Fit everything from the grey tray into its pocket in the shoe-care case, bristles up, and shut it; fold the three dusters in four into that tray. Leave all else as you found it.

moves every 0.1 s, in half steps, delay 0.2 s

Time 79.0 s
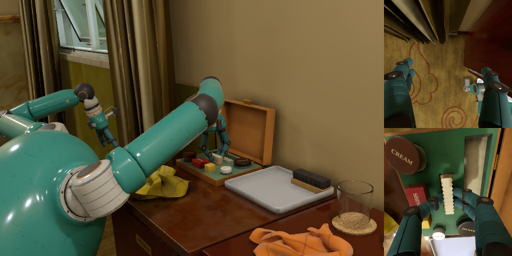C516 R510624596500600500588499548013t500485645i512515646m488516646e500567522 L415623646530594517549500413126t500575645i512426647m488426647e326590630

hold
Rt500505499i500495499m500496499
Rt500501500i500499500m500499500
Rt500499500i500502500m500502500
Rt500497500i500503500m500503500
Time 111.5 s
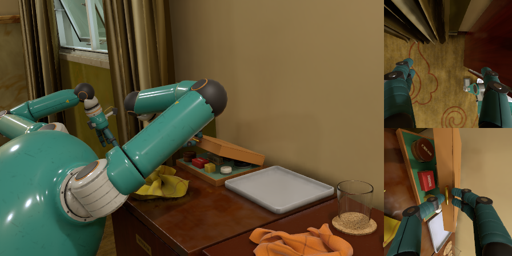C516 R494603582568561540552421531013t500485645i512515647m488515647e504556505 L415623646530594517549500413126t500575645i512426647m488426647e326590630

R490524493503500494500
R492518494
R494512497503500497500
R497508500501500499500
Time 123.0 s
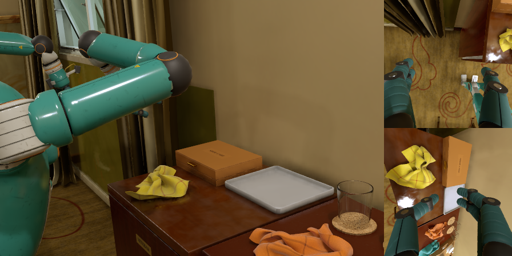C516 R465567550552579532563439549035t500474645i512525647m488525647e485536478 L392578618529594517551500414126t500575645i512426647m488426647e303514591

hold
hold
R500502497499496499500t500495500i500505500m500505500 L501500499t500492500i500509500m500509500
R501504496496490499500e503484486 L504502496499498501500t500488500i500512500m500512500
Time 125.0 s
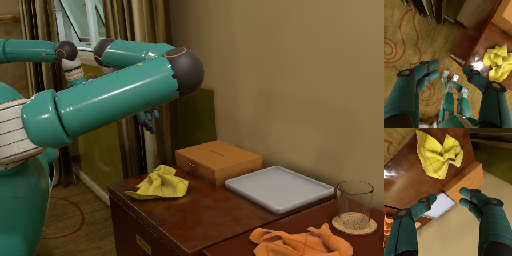C516 R466577540533587537496462593045t500469645i512530647m488530647e491533460 L409586604520598508581489442042t500536646i512477647m488477647e324527612

R502512487486468497500 L527512479490482501500t500488496i500511497m500511497
R503514489485468495500 L527512479491482503500t500496500i500500499m500500499
R503514489485466495500 L526512478491482503500i500497501m500497501
R503514489486466494500 L527512476493482501500
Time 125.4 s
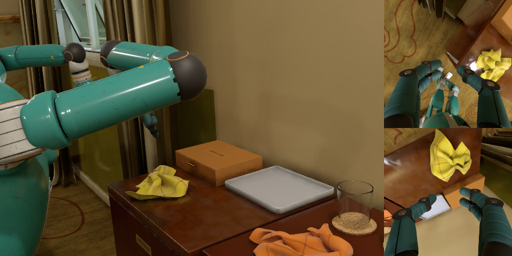C516 R466579538527590534473473592045t500469645i512530647m488530647e492534456 L415588599518598504588486454025t500524645i512482646m488482646e333534617

R500514489489468494500 L527512476493482501500t500501500
R497516491489468494500 L527512479490482501500i500499500m500499500
R493518496490468493500 L526512481490482501500
R489520500492466491500 L527512479493482501500
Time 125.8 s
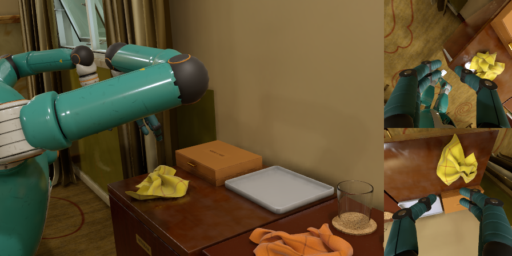C516 R467583535523592531450484585045t500469645i512530647m488530647e493536454 L421591594516599501593485467025t500522646i512480647m488480647e342541621

R486520500492466491500 L526514478493482501500
R484520501494466491500 L526514478491482503500
R483520503494466491500 L527514479491482503500
R484522501494466491500 L529514478493482501500
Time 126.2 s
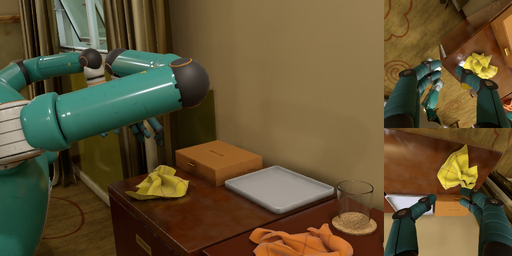C516 R465587535521593530429493570045t500469645i512530647m488530647e493537454 L426594590515599497597485481026t500522645i512479647m488479647e350546622

R484522501494466491500 L527516476494482503500
R484520501494464491500 L527520476494482503500e540514498
R486520503494464491500 L529522478496482504500
R486520503494466491500 L527522476496480504500
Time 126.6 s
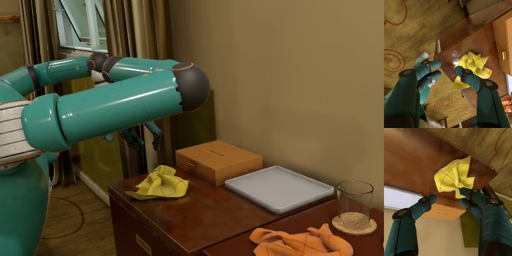C516 R461591535519593532414501550045t500469645i512530647m488530647e493540456 L432597585514599493599486495026t500522645i512479647m488479647e358550622

R486520503494466491500 L529522475496480504500
R484522501494466491500 L527524476496482504500
R484520501494466491500 L529522478496482504500
R484520501493466490500 L529524478497480506500
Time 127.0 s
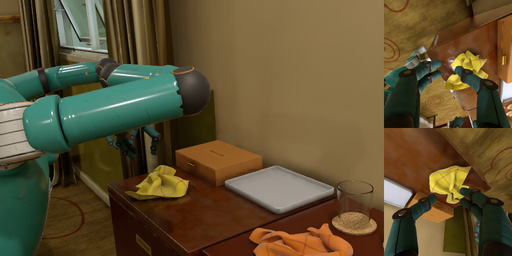C516 R458595535517593533405507529045t500469645i512530647m488530647e493542457 L437601580512599491599489508026t500522645i512479647m488479647e367554622

R484520501493466490500 L527524476497482506500
R486520503494466491500 L527524476496482504500
R484520504494466491500 L524522479497484503500
R483522503494466491500 L523522481497486503500
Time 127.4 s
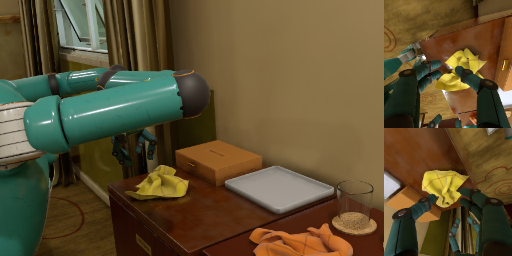C516 R455600536515593532401516500045t500469645i512530647m488530647e493544459 L444607575509599490597494523026t500522645i512479647m488479647e376559619

R484522501494466491500 L517524483497490503500
R486520503494466491500 L514524486499492501500
R486520503494466491500e497500511 L510522490
R486522503496470493500e494500514 L506522492
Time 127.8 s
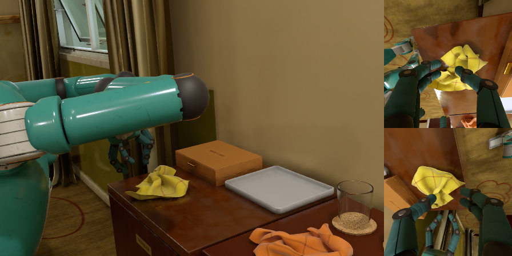C516 R451605536513594532406522474045t500469645i512530647m488530647e493545462 L449612570507599488594497533026t500522645i512479647m488479647e382563617

R489528505496478496500 L503522492
R489534508497486497500 L503522494
R490536510499492499500 L501518496
R493534510 L501512496
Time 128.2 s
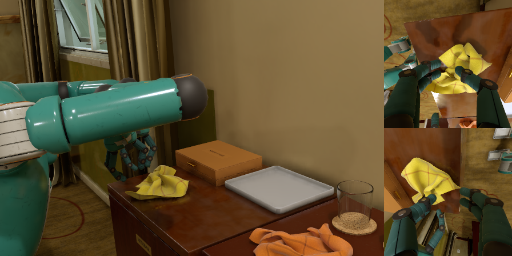C516 R448610537511594531415525454045t500469645i512530647m488530647e492546464 L451616568507599488593497535026t500522645i512479647m488479647e384565616

R496524507 L501508496
R499516504
R500508503 L500502500
hold
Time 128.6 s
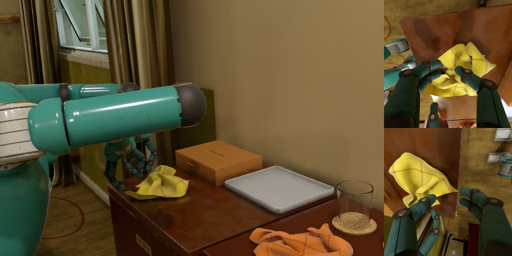C516 R446617539511595531417526450045t500469645i512530647m488530647e491551467 L451620568507599488594497535026t500522645i512479647m488479647e385567615

hold
hold
L501500501501496501500
R500502500 L501502501501492501500
R500506500503500500500 L501504501503488503500
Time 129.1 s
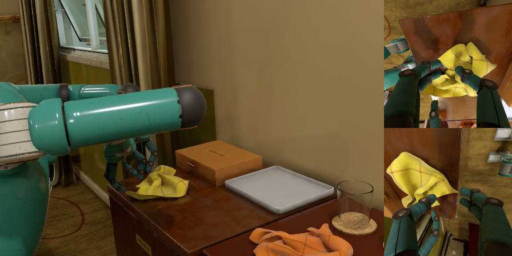C516 R446618539511594531417526451045t500469645i512530647m488530647e491552468 L451620568507599488594497535026t500522645i512479647m488479647e384567615

R500508500 L499508501504482504500
R500510500504498501500 L500508503506478506500
R499512499 L500508503506476506500
R500514497504498504500 L501508501506476506500
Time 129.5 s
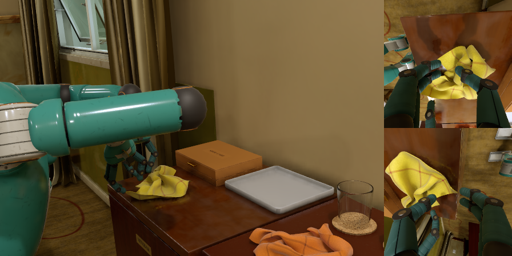C516 R446619539511594532417526451045t500469645i512530647m488530647e491552467 L451621568506599491590499544026t500522645i512479647m488479647e386567615

R500516500506498503500 L500508503507476504500
R501516499506500503500 L501508504507476504500
R500516500506500503500 L500510503506476506500
R500516500506498503500 L500512503504480504500
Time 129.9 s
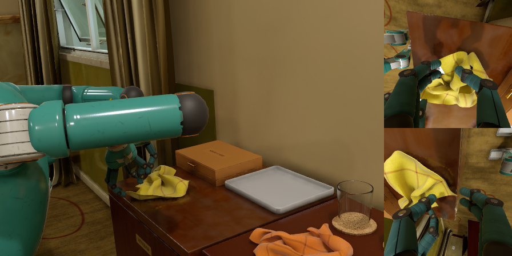C516 R446622539508593535417526450045t500469645i512530647m488530647e492555465 L451623569503600496581500559026t500522645i512479647m488479647e388568614

R499516499506498503500 L501512501503484503500
R500514500506498503500 L501514501503490503500
R500512500 L500516500
R500512500503498503500 L500516500
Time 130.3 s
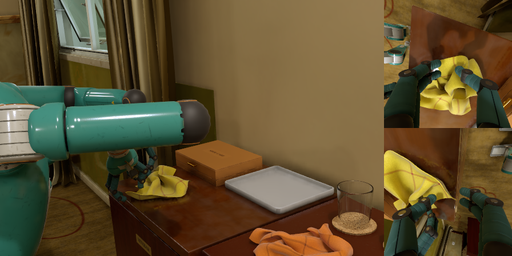C516 R446625539506592539417526451045t500469645i512530647m488530647e492559462 L451625569500600499571500571026t500522645i512479647m488479647e390569613

R500508500 L499514501
R503506500501500501500 L500510500
L500506500
R500502500
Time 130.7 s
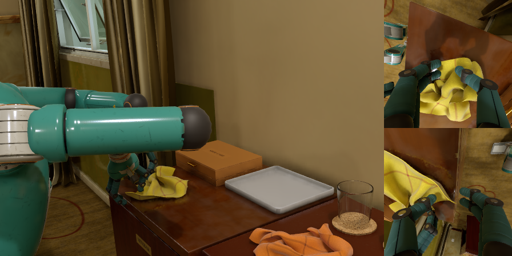C516 R446627539504591541417526450045t500469645i512530647m488530647e493561460 L451628570499600500570500572026t500522645i512479647m488479647e390571612

hold
hold
hold
hold
L500502500
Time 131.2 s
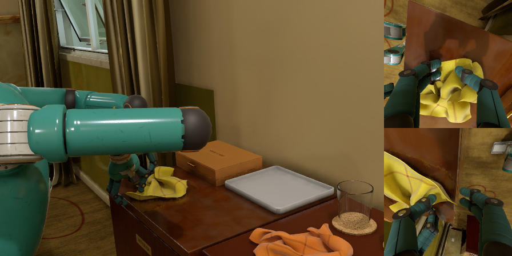C516 R446628539504591541417526451045t500469645i512530647m488530647e493561460 L451629570500600500570500572026t500522645i512479647m488479647e390571612

hold
L500504500t500500501
L500504500
L500506500
hold
Lt500501500
L499504499t500502500
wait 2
Li500501500m500501500
Lt500496500i500505500m500505500
L500506500
Lt500496500i500505500m500505500
Lt500496500i500505500m500505500
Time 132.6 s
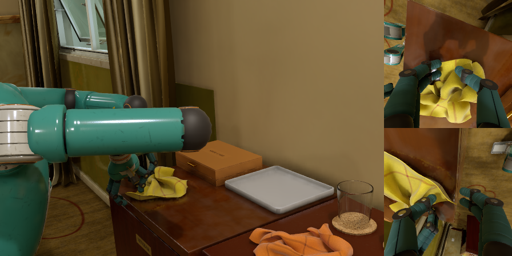C516 R446628539504591541417526451045t500469645i512530647m488530647e493561460 L451629570500600500570500572024t500521645i512480647m488480647e390571612

Lt500496500i500505500m500505500
Li500505500m500505500
Lt500496501i500505500m500505500
L497504500i500505500m500505500
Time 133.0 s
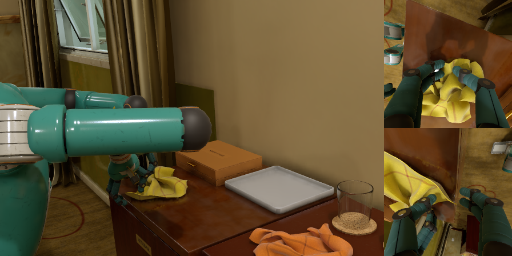C516 R446628539504591541417526451045t500469645i512530647m488530647e493561460 L452629570500600500570500572013t500517645i512486647m488486647e390571612

Lt500496501i500505500m500505500
L499506499t500495500i500505500m500505500
L499506499t500495500i500505500m500505500
Lt500495500i500506500m500506500
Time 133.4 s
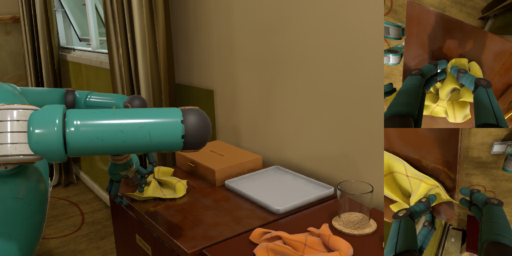C516 R446628539504591541417526451045t500469645i512530647m488530647e493561460 L452629570500600500570500572005t500513646i512491647m488491647e390571612

Lt500500499m500506500
Lt500491497i500507497m500507497
L497506500t500479489i500516491m500516491
Lt500469482i500523486m500523486
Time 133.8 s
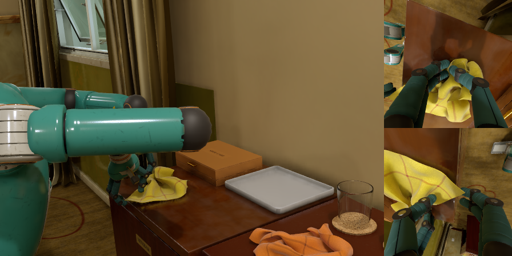C516 R446628539504591541417526451045t500469645i512530647m488530647e493561460 L452629570500600500570500572000t500511646i512496648m488495648e390571612

Lt500469480i500524485m500524485
Lm500523486
hold
hold
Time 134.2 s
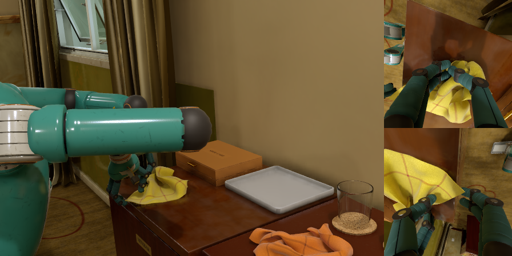C516 R446628539504591541417526451045t500469645i512530647m488530647e493561460 L451629570500600500570500572000t500508645i512497647m488498646e390571612

hold
L500506500
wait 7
Rt500505500i500495500m500495500
hold
Rt500505500i500495500m500495500
Rt500505500i500495500m500495500
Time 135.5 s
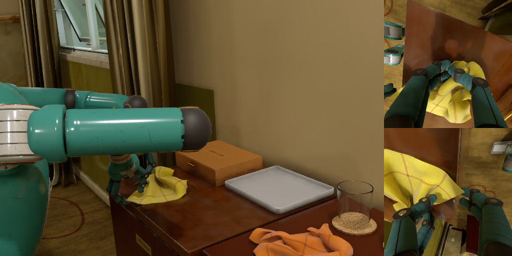C516 R446628539504591541417526451040t500471645i512528647m488528647e493561460 L451629570500600500570500572000t500508645i512497647m488498646e390571612

Rt500505500i500495500m500495500
Rt500505500i500495500m500495500
Rt500505500i500495500m500495500
Rt500505500i500495500m500495500
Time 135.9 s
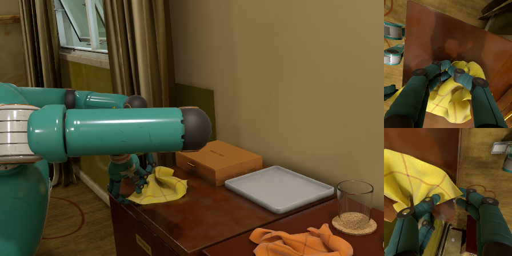C516 R446628539504591541417526451030t500476645i512523647m488523647e493561460 L451629570500600500570500572000t500508645i512497647m488498646e390571612

Rt500505500i500495500m500495500
Rt500505500i500495500m500495500
Rt500505500i500499500m500495500
Rt500505500m500495500
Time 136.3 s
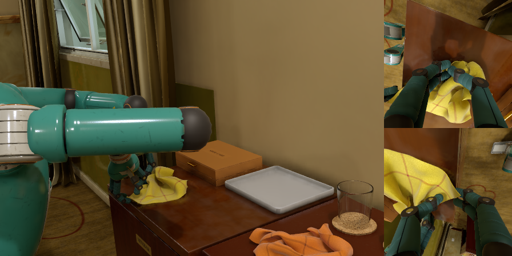C516 R446628539504591541417526451018t500482645i512518647m488517647e493561460 L451629570500600500570500572000t500508645i512497647m488498646e390571612

Rt500505500m500495500
Rt500505500m500494500
Rt500505500m500494500
Rt500505500m500494500
